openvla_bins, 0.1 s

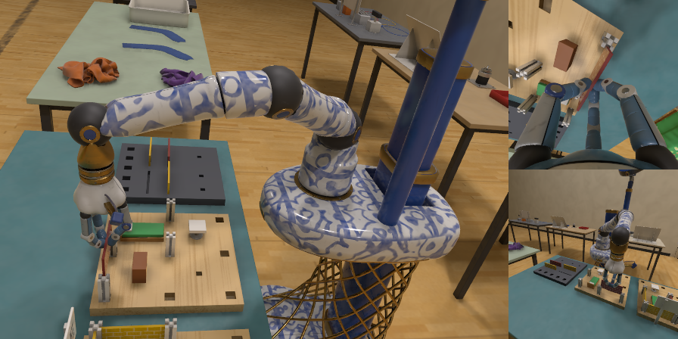R -294 137 852, -10 84 53, -99 -3 -13, 1, tips 0 -11 146, 6 4 145, -5 5 144. Base. Camera 692, 15 -85 -51

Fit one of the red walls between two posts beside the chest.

128 128 128 128 128 128 0 128 128 128 128 128 128 128 128 128 128 128 128
